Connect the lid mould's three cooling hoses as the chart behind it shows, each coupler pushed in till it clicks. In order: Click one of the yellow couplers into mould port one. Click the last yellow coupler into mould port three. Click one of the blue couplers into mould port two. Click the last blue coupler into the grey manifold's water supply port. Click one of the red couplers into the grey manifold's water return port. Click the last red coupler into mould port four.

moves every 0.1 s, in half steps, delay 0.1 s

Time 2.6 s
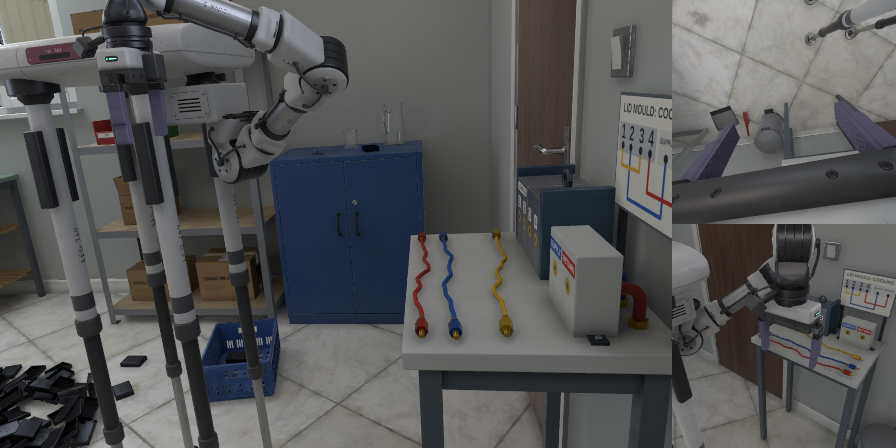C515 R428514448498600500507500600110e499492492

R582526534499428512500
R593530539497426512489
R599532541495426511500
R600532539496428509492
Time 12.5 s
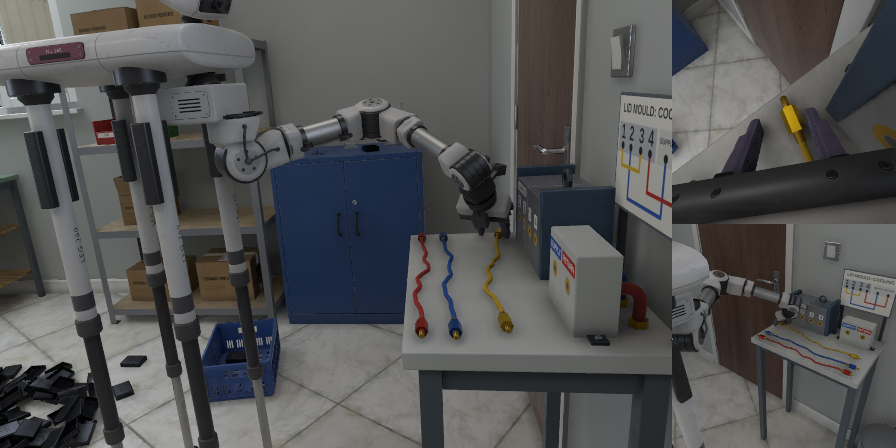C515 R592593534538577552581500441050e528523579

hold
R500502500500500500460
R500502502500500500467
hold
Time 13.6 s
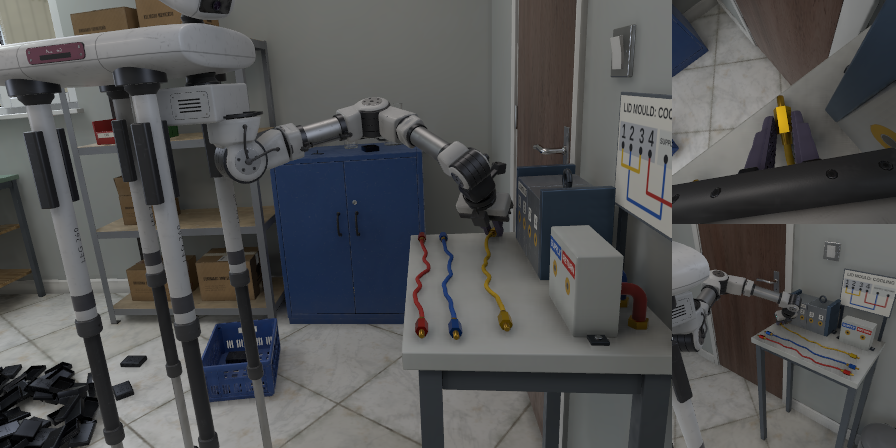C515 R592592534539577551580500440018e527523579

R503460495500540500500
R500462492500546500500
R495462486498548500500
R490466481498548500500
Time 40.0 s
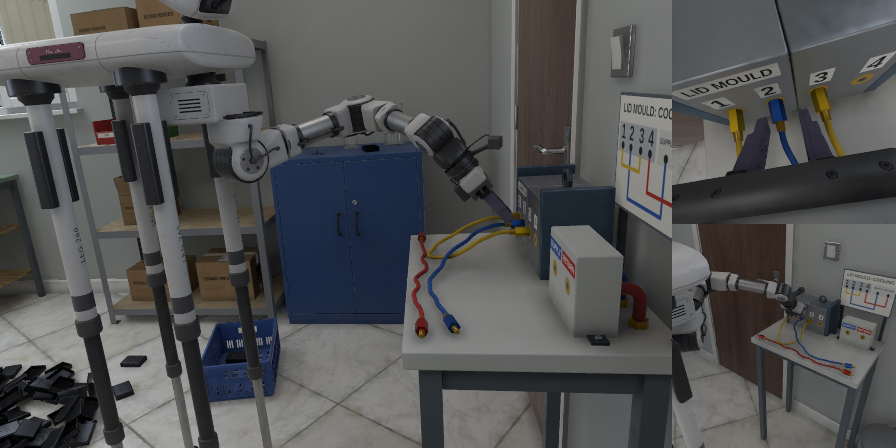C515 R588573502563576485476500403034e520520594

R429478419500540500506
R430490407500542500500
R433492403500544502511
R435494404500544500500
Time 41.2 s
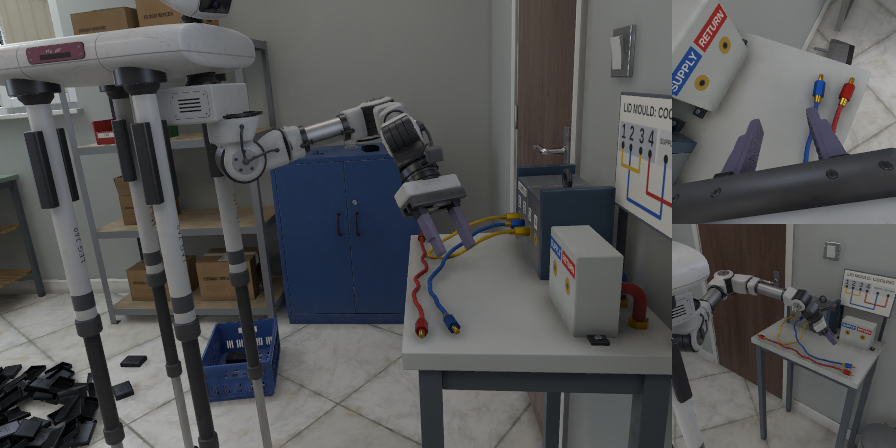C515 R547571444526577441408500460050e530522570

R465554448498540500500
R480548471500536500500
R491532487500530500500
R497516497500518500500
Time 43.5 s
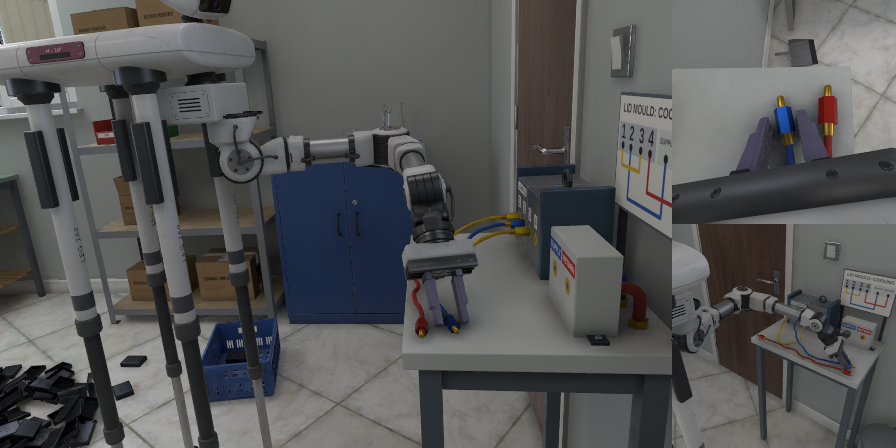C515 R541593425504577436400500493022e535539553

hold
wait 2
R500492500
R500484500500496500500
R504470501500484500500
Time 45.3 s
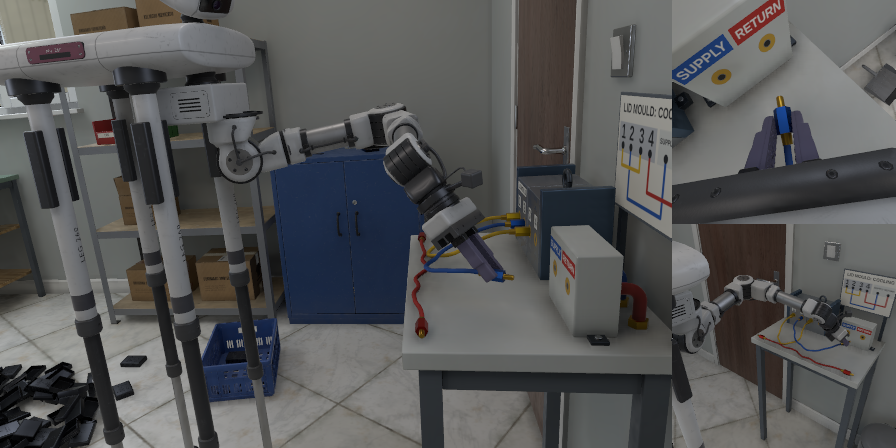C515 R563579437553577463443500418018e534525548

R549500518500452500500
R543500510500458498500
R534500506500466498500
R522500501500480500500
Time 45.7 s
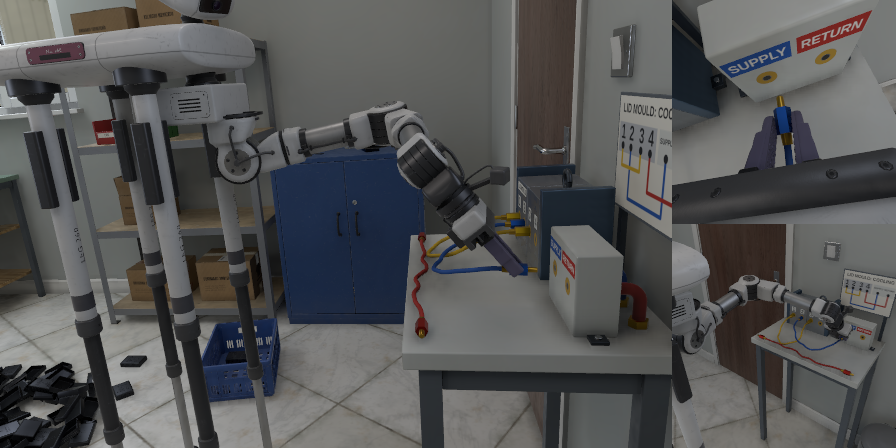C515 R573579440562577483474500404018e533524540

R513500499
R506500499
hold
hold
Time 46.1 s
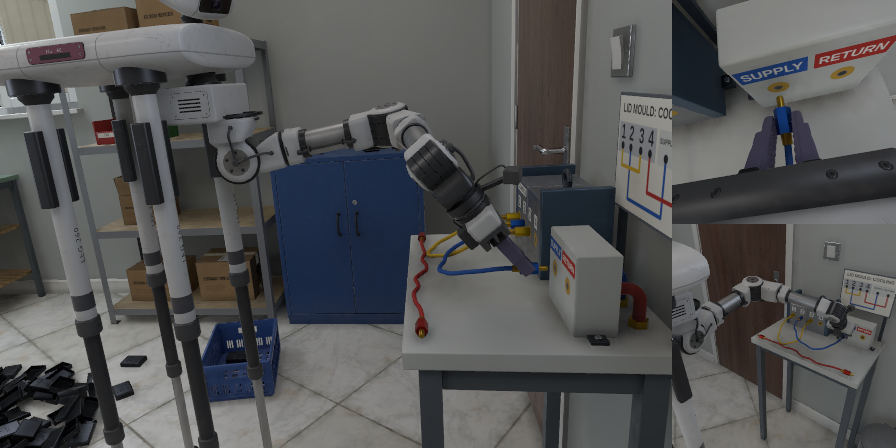C515 R576579441563577489482500402018e533525537

R505500497
R511500497
R513500497
R511500498
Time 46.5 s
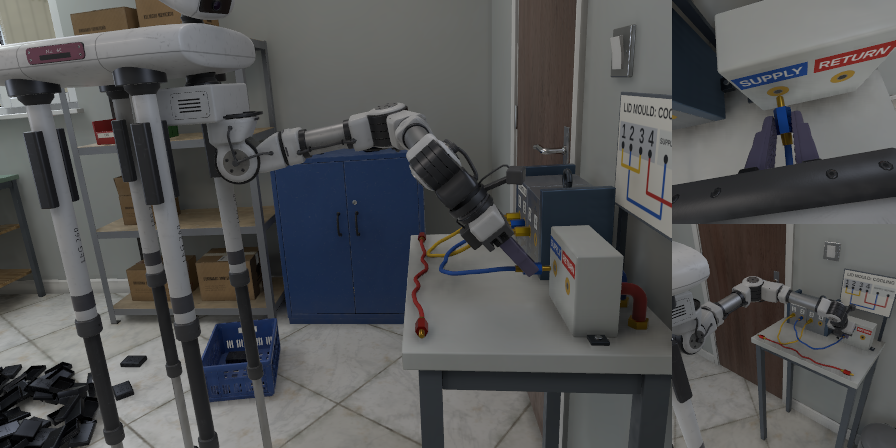C515 R578579440563577489482500402018e533525536

R511500498
R511500497
R511500497
R511500497
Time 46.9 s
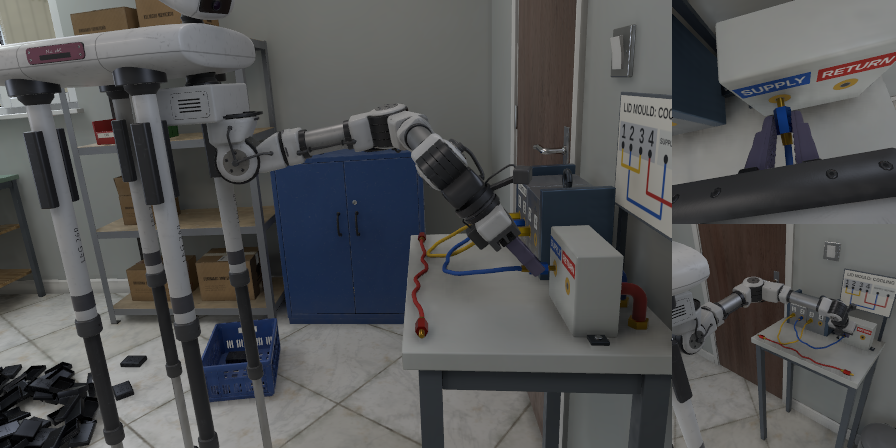C515 R580579440563577489482500402018e533525536

hold
hold
hold
R515500497
R525500498
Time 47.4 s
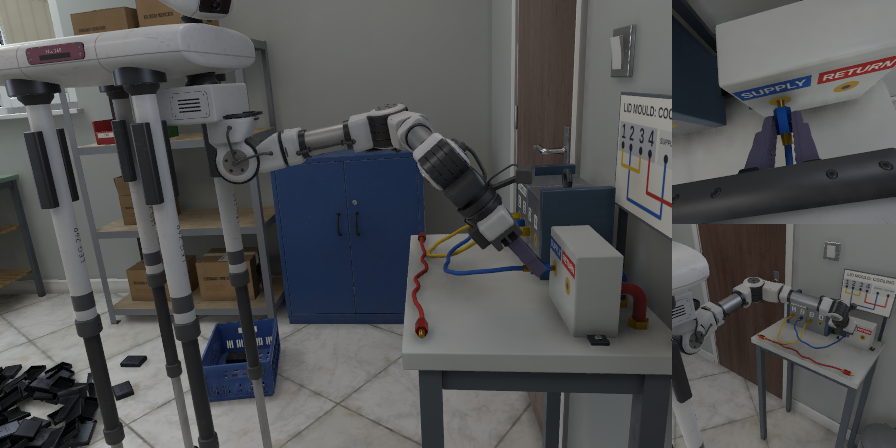C515 R580579440563577489483500402018e533525535

R530500497
R533500498
R532500497
hold
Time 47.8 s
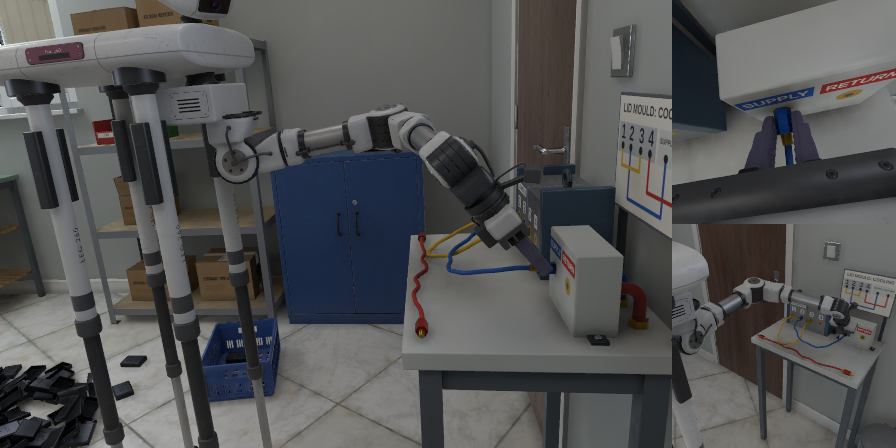C515 R583579439561578489482500402018e533526534

hold
R515500499
R506500501
R500500500
R498500501
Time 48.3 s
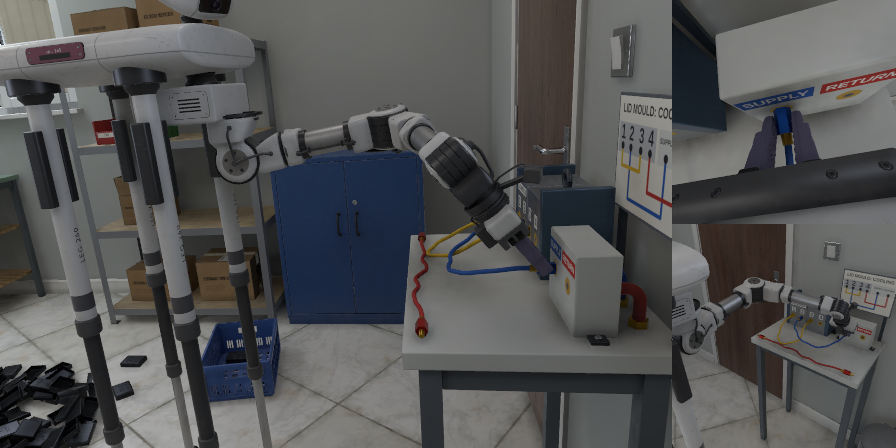C515 R583579439562578489482500402018e533526535

R498500501
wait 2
R498500501500500500516
R500500502
hold
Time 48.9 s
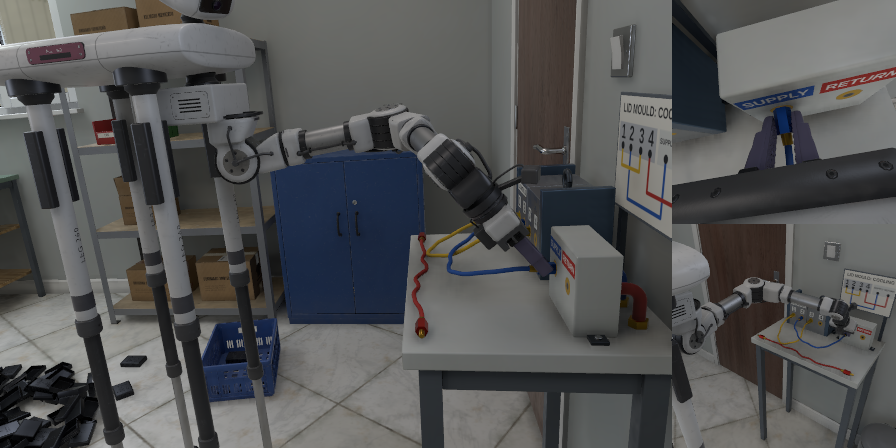C515 R583579439563577488482500402018e533526535

hold
hold
hold
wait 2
R494492501
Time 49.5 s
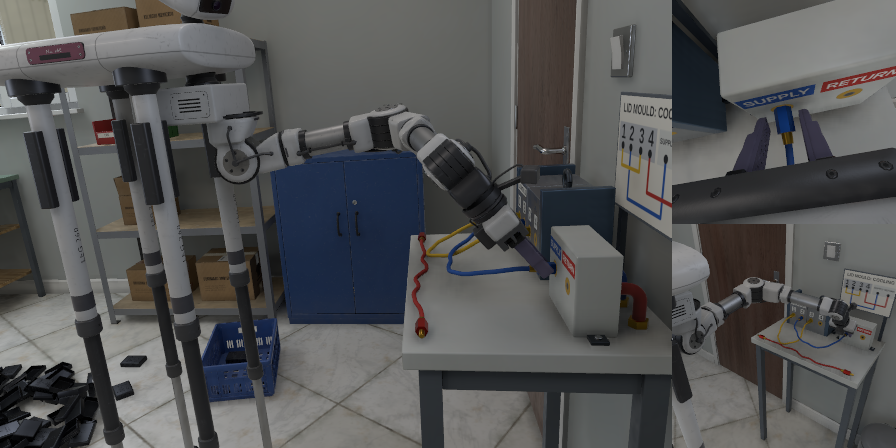C515 R583579440563577488482500402034e533526535

R483482502500502500500
R469466501500516500500
R455458499500534500503
R439462497500548500500
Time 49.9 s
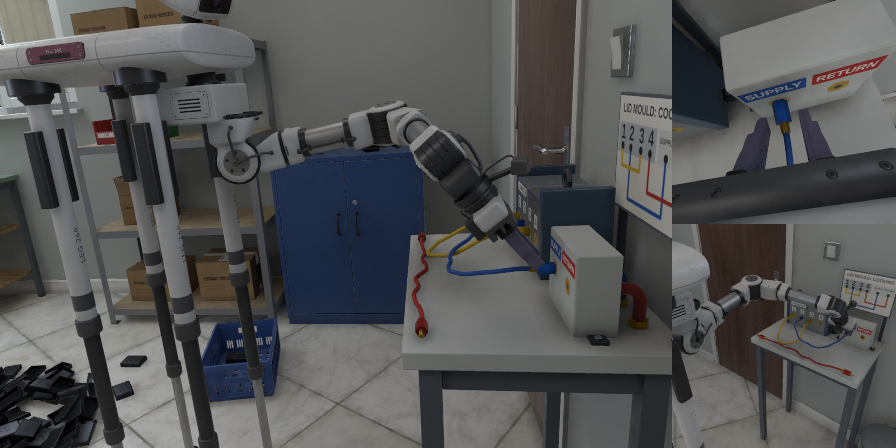C515 R578574440562577483474500403034e533524538

R425472494500556500509
R420482491500558500500
R418488490500558502505
R416494488500558502500
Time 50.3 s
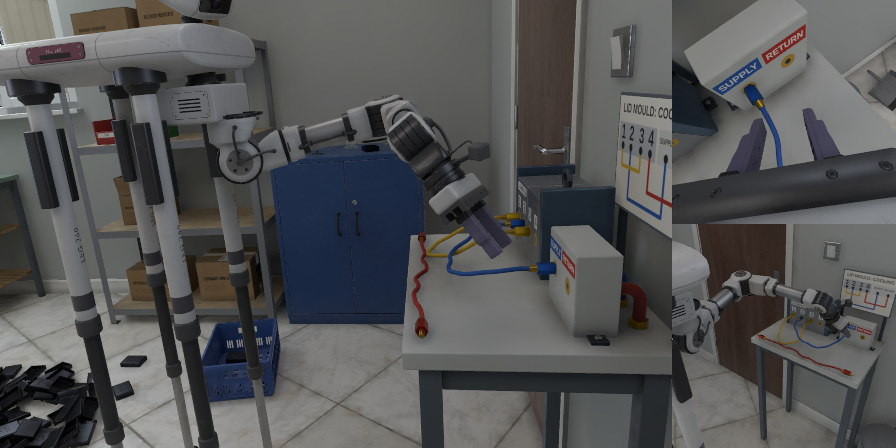C515 R563569438551576461439500421048e533521550

R414498489500558500500
R414506489500558500500
R416514488500558502500
R425528488500558502500
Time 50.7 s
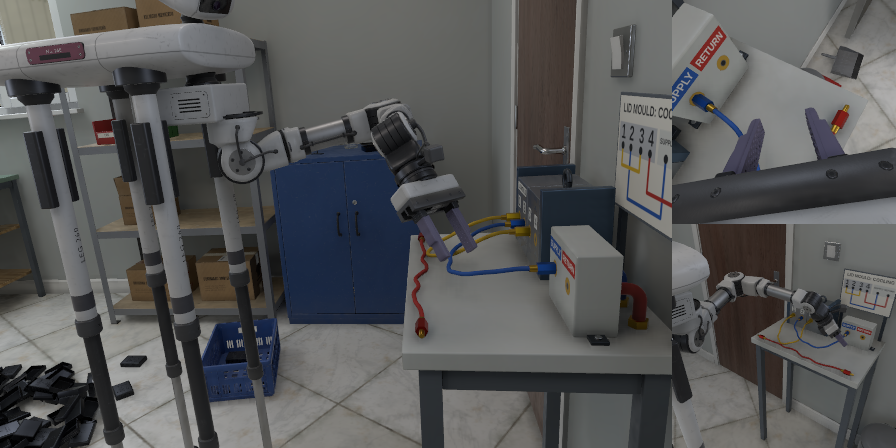C515 R545569436531576443412501453048e533523558

R433542490500558502500
R451552490500558500500
R469552492500558500500
R483542496500552500500
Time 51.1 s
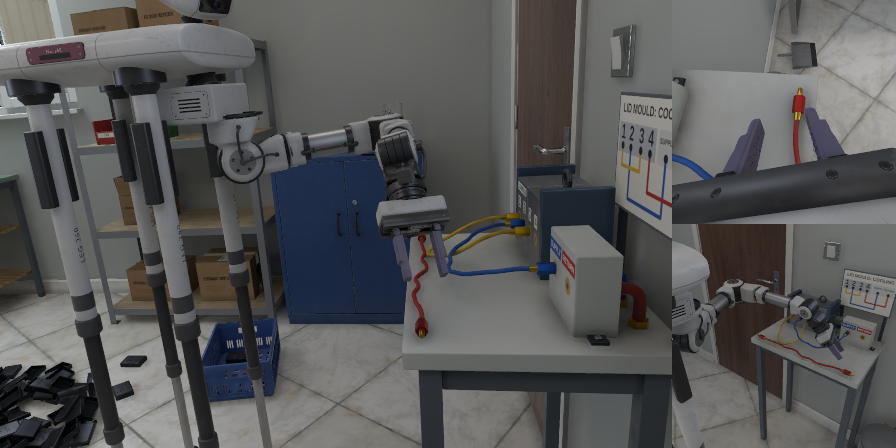C515 R533578434505577436400500493048e533531561

R490526498498540500500
R494512499498524500500
hold
hold
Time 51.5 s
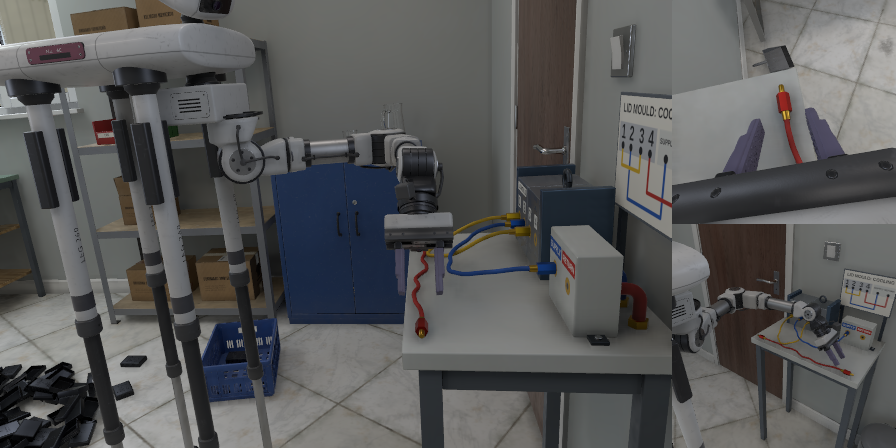C515 R530583433489576436402500517048e534540561

hold
R500508492502500500497
R498516481502500500492
R495528470
R494534466500500500488
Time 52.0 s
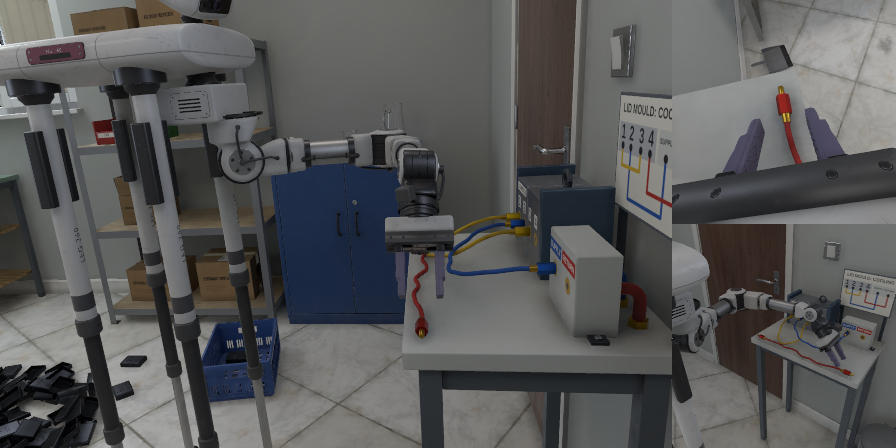C515 R530584431489577437402500518048e534541559

R495536470
R497534479
R499524487
R499516494
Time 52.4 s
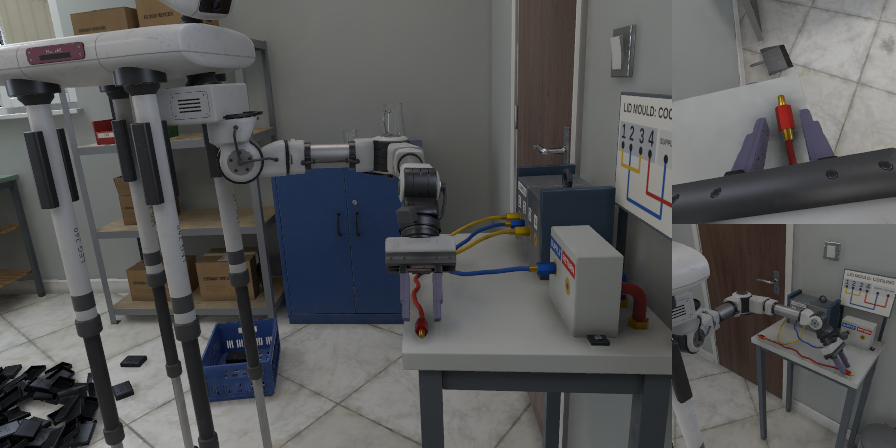C515 R529591425488577437402500518036e534544553

hold
hold
R500500500500500500464
hold
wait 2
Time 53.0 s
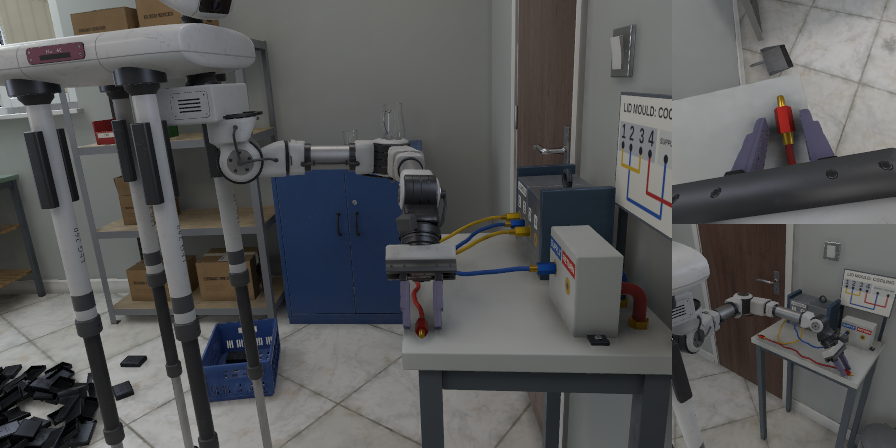C515 R529593424488577437402500518036e534545552

hold
hold
hold
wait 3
R500494500
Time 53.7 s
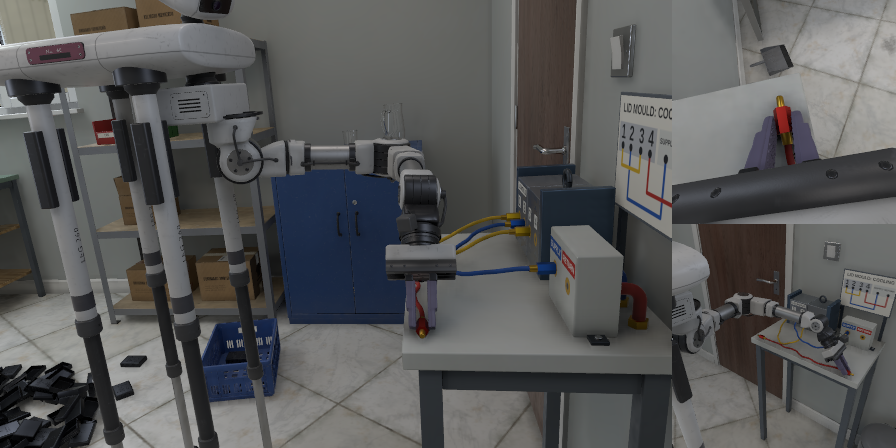C515 R529593424488577437402500518018e534545552

R500484498500498500500
R502470499500486500500
R508460500500470500500
R519454498500458498500
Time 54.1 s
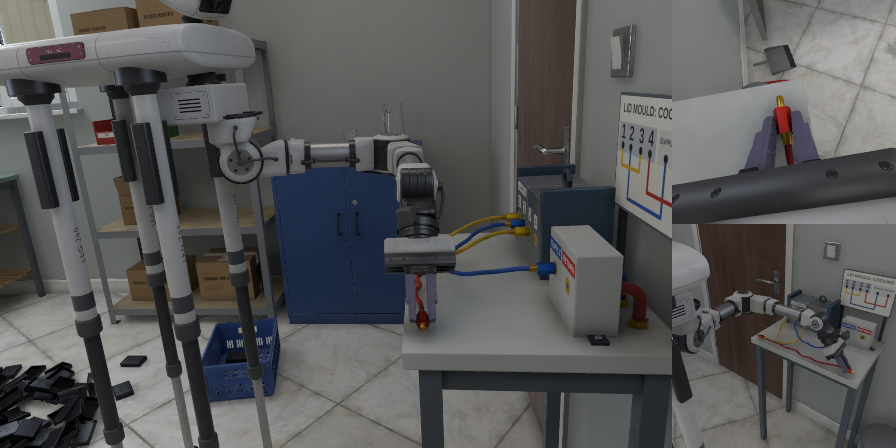C515 R530589424493577436401500511018e535543552

R530456497500452500500
R540464495500448500500
R550474496500448500500
R555482495500448500500
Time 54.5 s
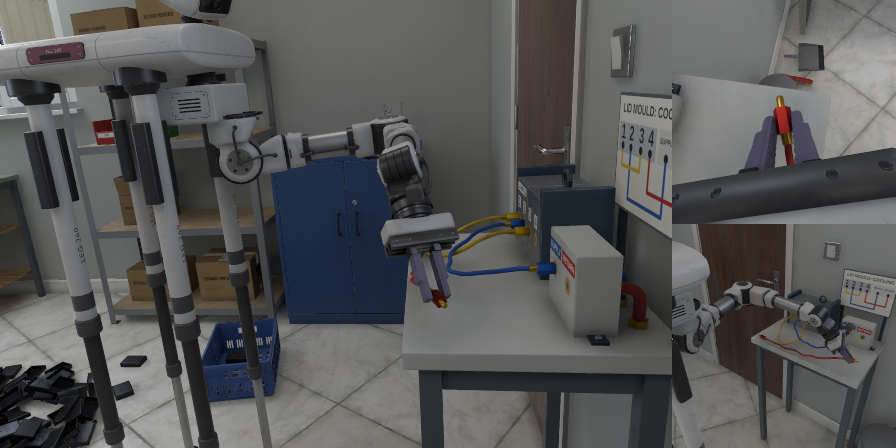C515 R537581424516577438403500476018e535532551

R557490495500448500500
R559496496500448500500
R559500496500448500500
R558500498500448498500
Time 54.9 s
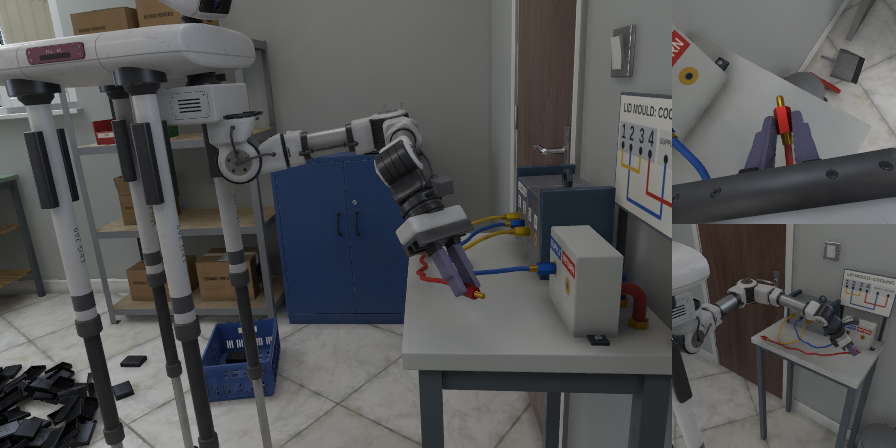C515 R549579423537577448419500442018e534529544

R558500498500448498500
R556500497500448500500
R556500499500450500500
R553500501500450498500
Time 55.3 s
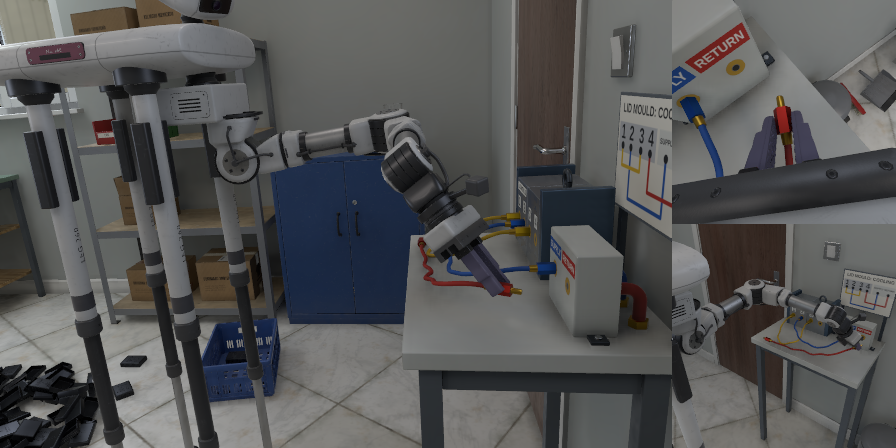C515 R561579422554577465446500416018e533528534

R551500500500450498500
R541500500500456500500
R533500500500464500500
R523500499500480500500
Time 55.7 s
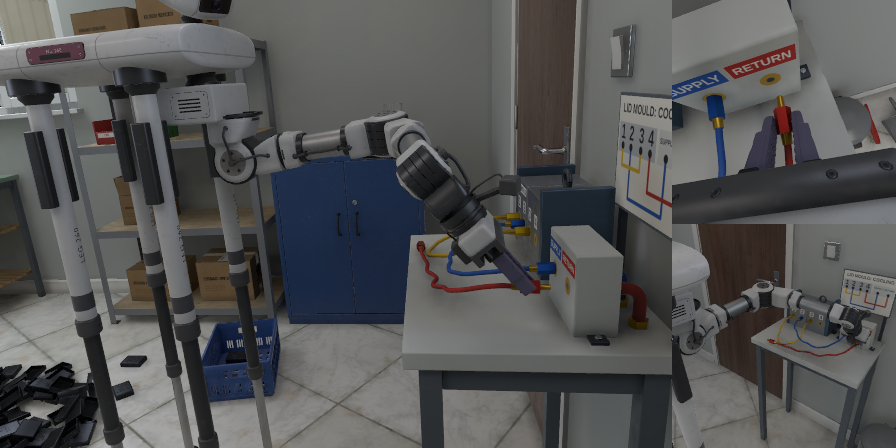C515 R570579423562577485476500403018e531528523

R513500499
R506500499
R502498499500500500500
hold
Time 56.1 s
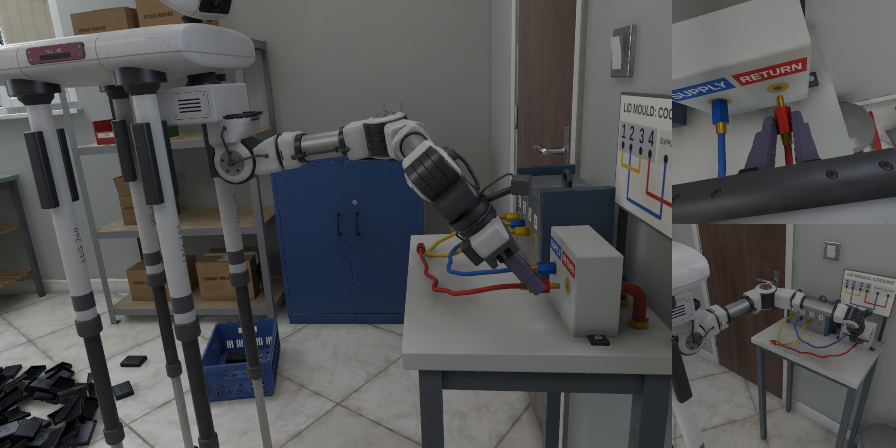C515 R573579422563577488482500402018e530529519

R500500500
hold
R506500501
R511500498
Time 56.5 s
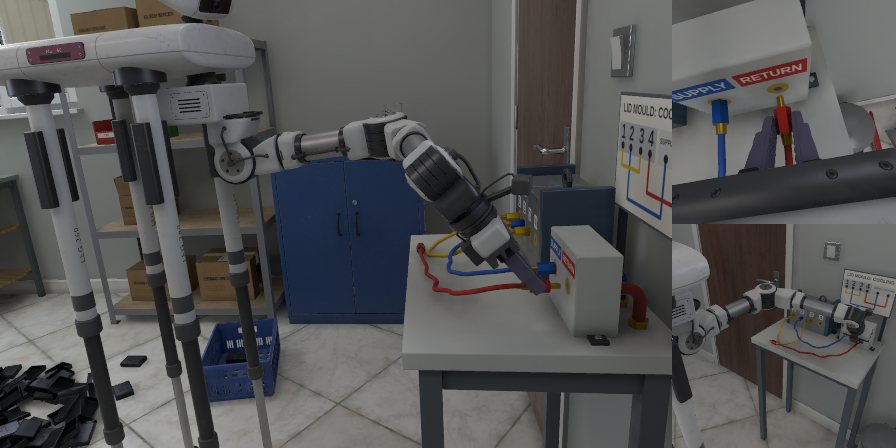C515 R573579422563577488482500402018e530529519

R511500498
R509500498
R511498498
R511500497
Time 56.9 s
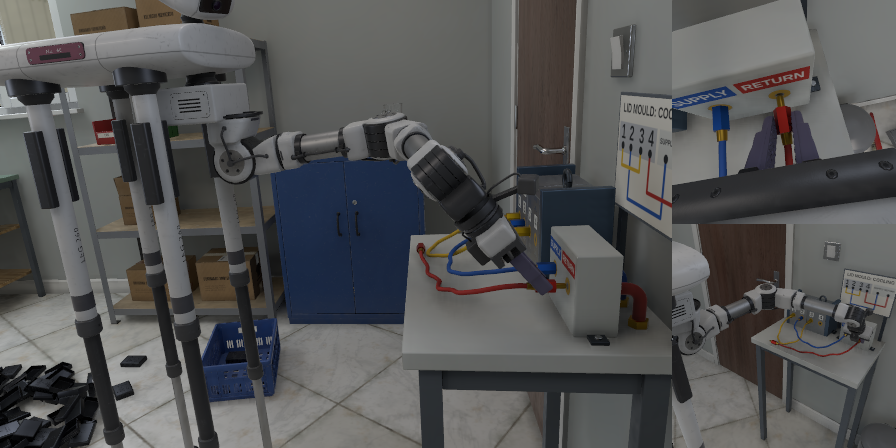C515 R575579422563577488482500402018e530529519

R511500497
R511500498
R511498498
hold
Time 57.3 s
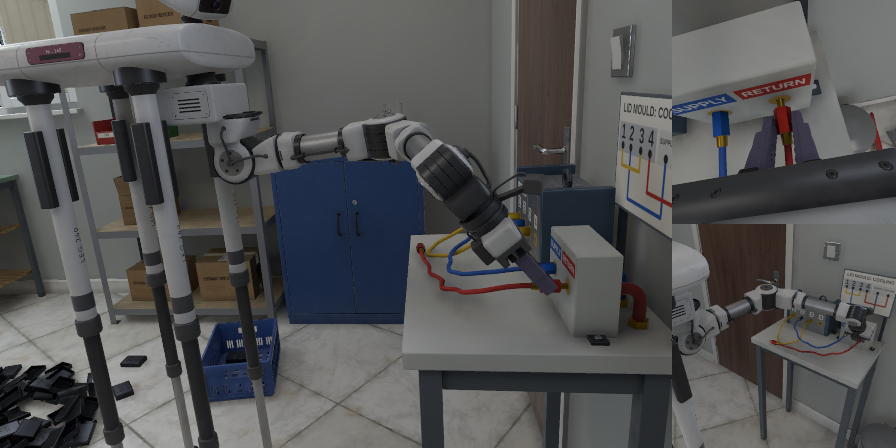C515 R577579422562577489482500402018e530529518

hold
R517500498
R525500498
R532500497
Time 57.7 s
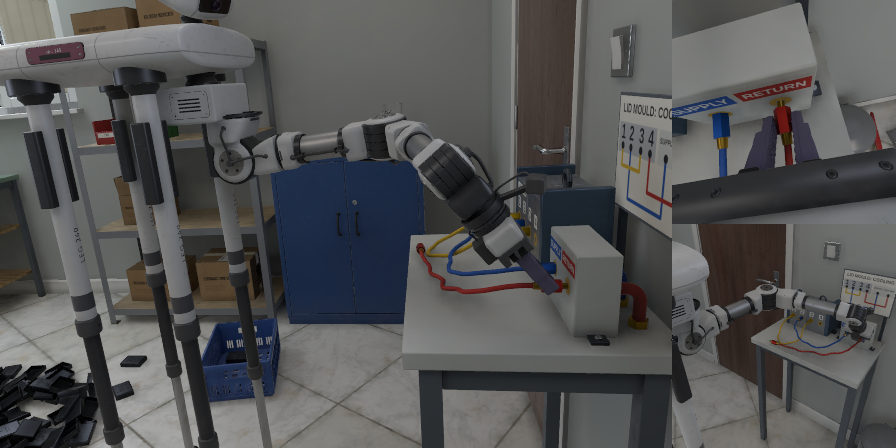C515 R578579422562578489482500402018e529529518

R533498498
R533500498
R533500498
hold
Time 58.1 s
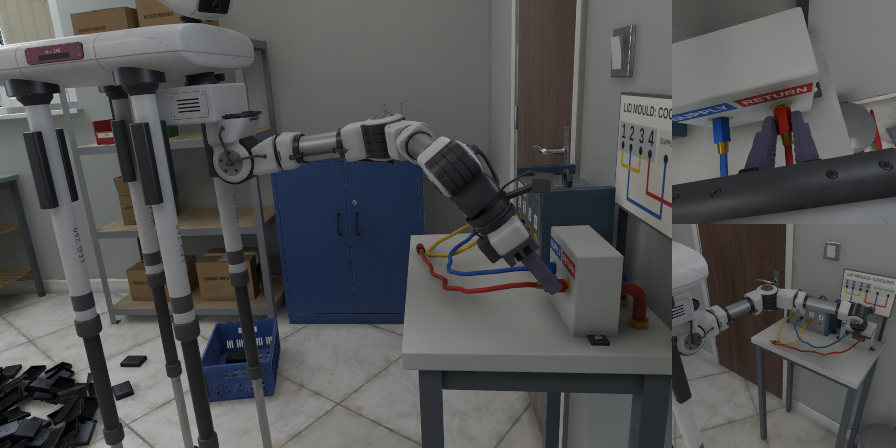C515 R578579421560579489482501402018e529530517

hold
hold
hold
R531500499
